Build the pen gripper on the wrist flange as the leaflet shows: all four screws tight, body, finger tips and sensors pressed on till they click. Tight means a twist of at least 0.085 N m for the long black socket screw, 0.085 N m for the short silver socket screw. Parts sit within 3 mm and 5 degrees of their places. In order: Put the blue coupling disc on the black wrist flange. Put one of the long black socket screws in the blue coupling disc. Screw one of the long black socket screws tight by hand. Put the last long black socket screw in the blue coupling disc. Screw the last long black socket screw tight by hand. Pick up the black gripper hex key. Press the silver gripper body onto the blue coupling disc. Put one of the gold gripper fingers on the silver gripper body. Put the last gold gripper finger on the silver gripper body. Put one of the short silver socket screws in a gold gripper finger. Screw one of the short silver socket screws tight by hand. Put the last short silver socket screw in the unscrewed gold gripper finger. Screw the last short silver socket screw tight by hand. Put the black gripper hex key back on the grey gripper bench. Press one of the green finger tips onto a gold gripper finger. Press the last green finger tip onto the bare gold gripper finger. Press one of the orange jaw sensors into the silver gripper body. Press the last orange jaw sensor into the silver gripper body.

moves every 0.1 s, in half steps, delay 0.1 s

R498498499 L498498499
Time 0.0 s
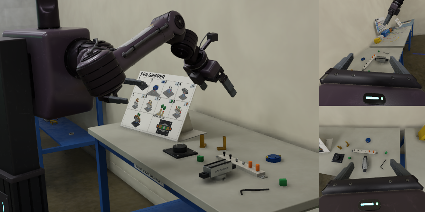C514 R540579610549573548565506424110e461547522 L470590682590509458458539418110e333592725

R498492499 L498494499
R496480499e500482500 L496482499e500482500
R496464501e500464500 L496464501e498464499
R496452501e502456501 L496452501e500456500
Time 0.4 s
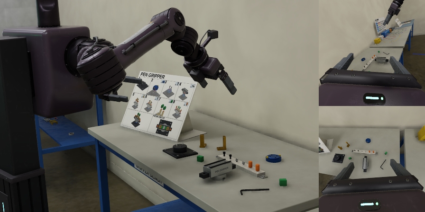C514 R540576610549573547565506424110e461546522 L470587682590509458458539418110e333591725

R496446501e506456502 L498448499e503456503
R498450499e504456501 L498450499e503456503
R498458499e502458501 L497458501e500458500
R498462499e500458500 L497462501e499460497
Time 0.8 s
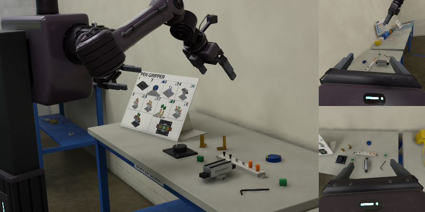C514 R540565610549573548565506424110e461536522 L470576682590509458458539418110e333581725

R496468499e496458499 L496470499e499462496
R496484499 L496484499e499478497
hold
hold
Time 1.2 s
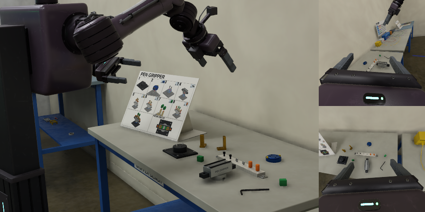C514 R540560610549573547565506424110e461528522 L470571682590509458458539418110e333573725

hold
hold
hold
B505502496
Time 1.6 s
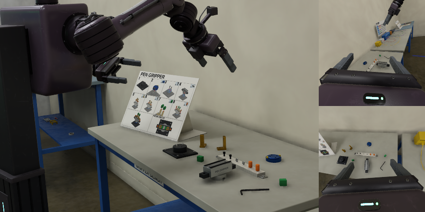C514 R540560610549573547565506424110e461528522 L470571682590509458458539418110e333573725

B515507489
B526512482
B536517475
B544520470
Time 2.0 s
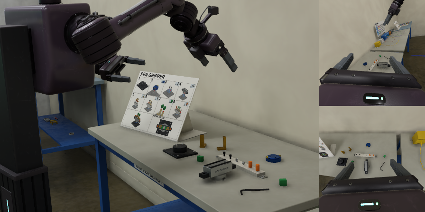C514 R542559611551573546562506422110e460528526 L475571686589509455455539420110e339573733

B550522466
B552523464
R500500498 B552523463
B549522465
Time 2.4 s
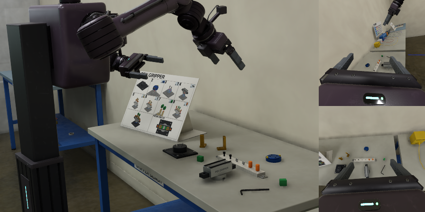C514 R550560620555573540553506415110e459528541 L492571702583509446447539425110e360573760

B545520468
B537516474
B527512481
B517508488
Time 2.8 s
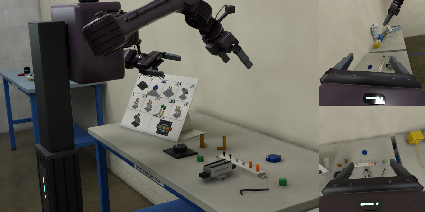C514 R557560624558573535546506411110e459528555 L506571711578509439440538429110e382573782

hold
hold
hold
hold
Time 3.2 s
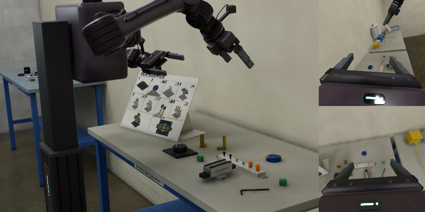C514 R558560624559573534544506410110e459528559 L509571712577509437439539431110e387573787

hold
L504502506
hold
hold
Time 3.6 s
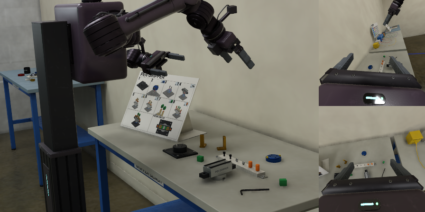C514 R559560625559573534544506410110e460528558 L510571712577509437439539431110e387573787

hold
hold
E500503
E502521
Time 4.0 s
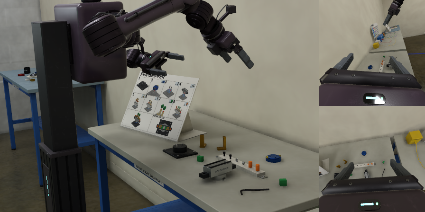C514 R558560624559573534544506410110e460528558 L509571712577509437439539431110e387573787

E505547
E508569
E508572
E506553
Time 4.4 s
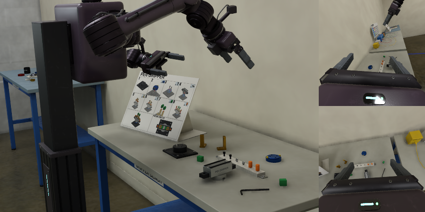C514 R559560624559573534544506410110e460528558 L509571712577509437439539431110e387573787

hold
hold
hold
hold
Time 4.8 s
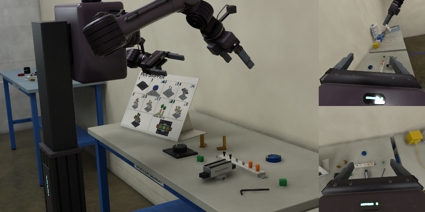C514 R559560624559573534544506410110e460528558 L509571712577509437439539431110e387573787

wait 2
R500506504500500500474 L491502505
R503516510 L484508514500500502500
R512536523498498500500 L470522535501498508500
R519552534 L459532550501496512500
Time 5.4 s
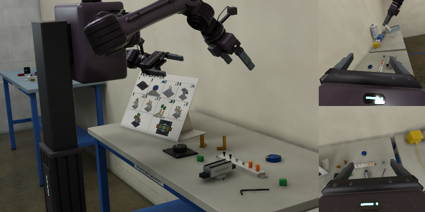C514 R559562625559573534544506410110e461528558 L508572713577510437439538431110e385571788

R517550530498498500500 L461530546501498512500
R512538523498498500500 L470522535501498510500
R510532519500498500500 L475518528501498510500
R510532517500498500500 L475518528501498508500
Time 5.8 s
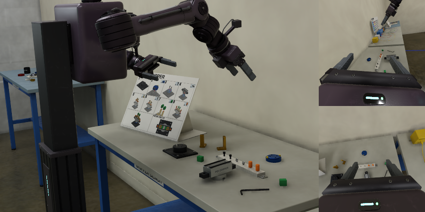C514 R563572632558574534546505411084e468526558 L500579723577517439437533430110e377552794

R510532517498496500500 L475518526501498508500e540368542
R508530519 L475518524501498510500e582342547
R510528519500498502500 L479516524501498508500e574374526
R510530517500498502500 L477516524501498508500
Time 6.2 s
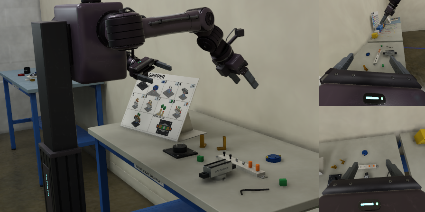C514 R566580636557575534547504412084e474526559 L495583729577524440436529429110e387525802

R509528515498498500500 L475514526503496508500
R504528517 L473514523503496508500
R513544528498496500500 L466524537503494514500
R524566539498494502500 L454536556502492522500
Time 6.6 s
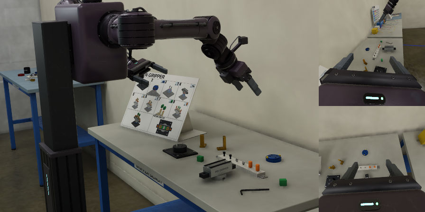C514 R569586640556575534549504413084e481526560 L491586734576530442435525428110e394510802

R529578547498494502500 L449544565503490526500
R529582547498494502500 L447546563505490527500
R527580547496494502500 L445544563505488527500e520454482
R525580547496492500500 L445542563505486527500e520462484
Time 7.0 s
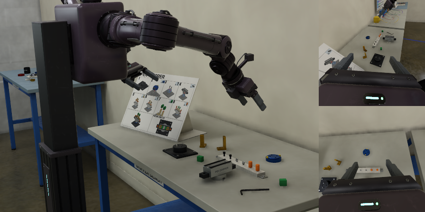C514 R575603649553577536553503415084e497528564 L480595747573545449437515424110e397496798

R527580547498492500500 L445542563505486525500e515472488
R527580547498494502500 L443542562505486525500
R529578547498494502500 L443544564505486525500
R529580547496492502500e564532561 L443544566506484523500
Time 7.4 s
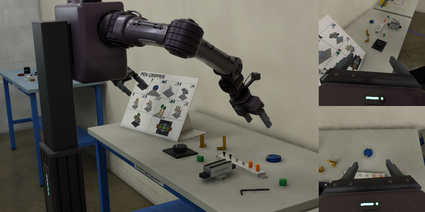C514 R582621660550579536557502418084e513535574 L468605761567561458443506418110e401489795

R529578545496492502500 L443544566506484523500
R530572543498492500500 L441544568506484521500
R524566537498494500500 L441544568506486519500
R521554528498496500500 L443542564506486517500e505512509
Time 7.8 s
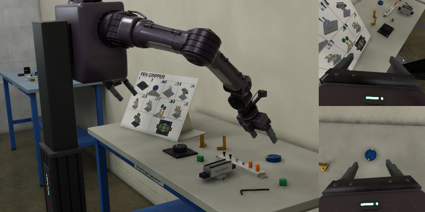C514 R589639670547580537562500421084e525542587 L456615777560573469453501412110e401488794

R516538520500496500500 L448536557507488513500
R511524511 L457530548505492511500
R507510507500500500500 L468522535503494506500
R502506502 L478514522502496504500
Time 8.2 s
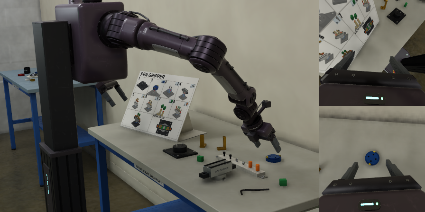C514 R593649675546580538564500423084e529548595 L445623790554581477461500408110e401491796

L487506513
L493502505
L498500500
hold
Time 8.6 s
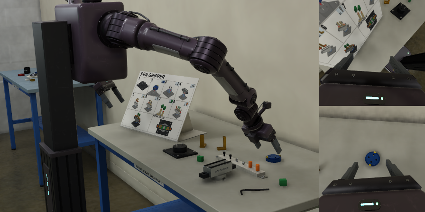C514 R593650676546581538564500423084e530548597 L442625793553582478463500407110e400493797

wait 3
R498498498 L498498498
R498496496
L496498498
hold
L498498498
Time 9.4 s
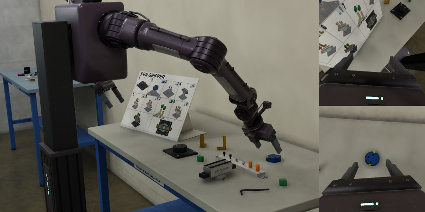C514 R593649676546581538564500423084e530548596 L442625793553582478463500407110e401493797

hold
R500502500
R504510504
R511520509
R519532514
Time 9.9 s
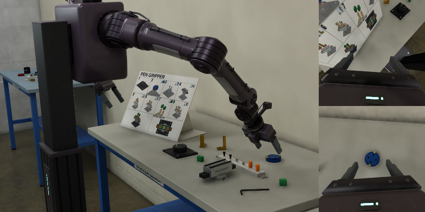C514 R594650676546581538564500423084e530549597 L442625793553582478463500407110e401493797

R522538516
R519532514
R511522509
R506510505
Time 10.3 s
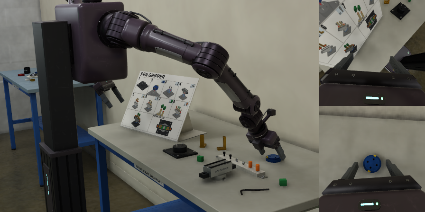C514 R598658680545581538564500423084e532554605 L442625793553582478463500407110e401493797

hold
hold
R498500498502500500460
R498500498502500500460
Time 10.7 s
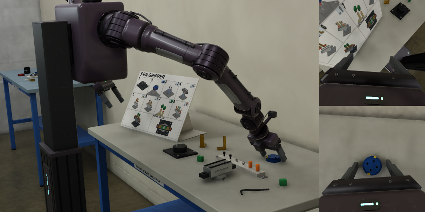C514 R599660680546581538564500423084e532555606 L441625793553582478463500407110e401493797

R498498498500500500460
R498498500
hold
R498498500500500500460
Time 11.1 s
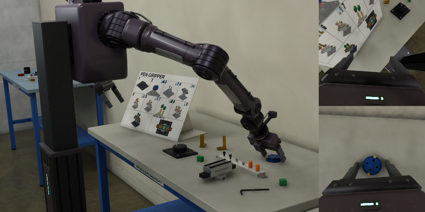C514 R599660680545581538564500423070e532555606 L442625793553582478463500407110e401493797

R498498498500500500490
R500498498500500500490
R500496498500500500490
R498488500
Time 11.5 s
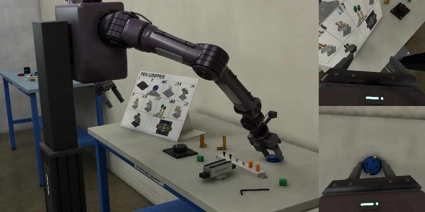C514 R599660680545581538564500423057e532555606 L442625793553582478463500407110e401493797

R492476503
R471462509500498500500
R448452519500494500500
R427456529500494500500
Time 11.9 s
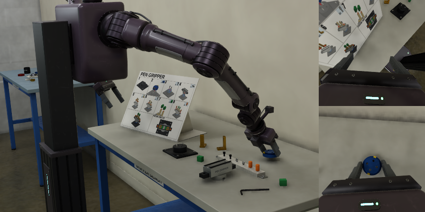C514 R595654682545581538565500424057e532553604 L442625793553582478463500407110e401493797

R414466533500494500500
R408474537502492500500
R408480535502492500500e498494496
R406484536500494500500
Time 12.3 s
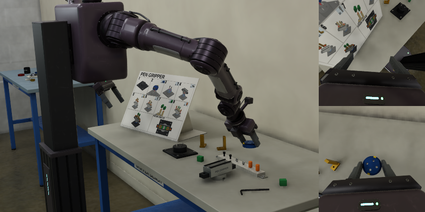C514 R576647690543581541569500428057e530550598 L442625793553582478463500407110e401493797

R408486537500494500500
R406488536500494500500
R406488536500494500500
R404490536500494500500
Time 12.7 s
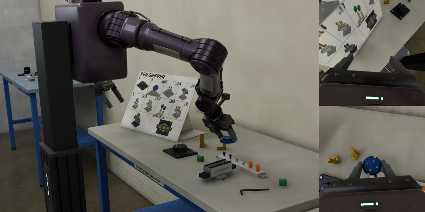C514 R558644697541581542572500430057e530550599 L442625793553582478463500407110e400493797

R404490534500494500500
R406490536502494500500
R406494534502494500500e508522539
R406498535500494500500
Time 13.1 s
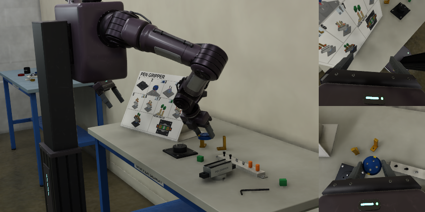C514 R534642706539581545575500434057e531555603 L441625793553582478463500407110e400493797

R410500535500492500500
R414506531500492500500
R429514525500494500500
R458524514
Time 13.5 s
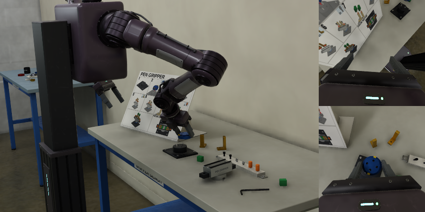C514 R515643714537581546578500438057e532561614 L441625793553582478463500407110e400493797

R485526505
R496516498
R498506496
hold
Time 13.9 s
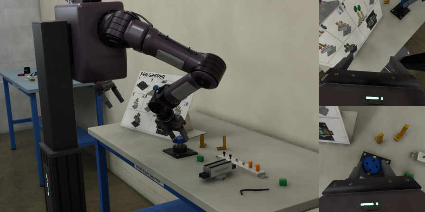C514 R512648715536581546579500439057e532564619 L442625793553582478463500407110e401493797

hold
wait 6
R500502498
R500506496
R498508496
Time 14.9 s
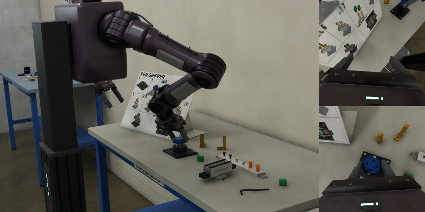C514 R512648715536581547579500439057e532564619 L441625793553582478463500407110e400493797

R498508498
R498508498
R498508498
R498508498
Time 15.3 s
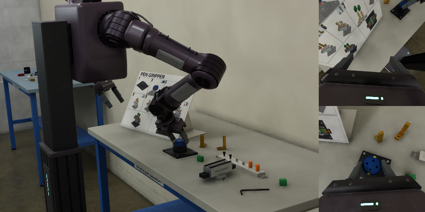C514 R512650715536581547579500438057e532564620 L441625793553582478463500407110e400493797

R498508496
R500510496
R500508498
R498498498
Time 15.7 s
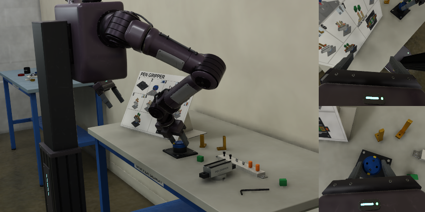C514 R512652715536581547579500439057e532565621 L441625793553582478463500407110e400493797

hold
hold
hold
hold
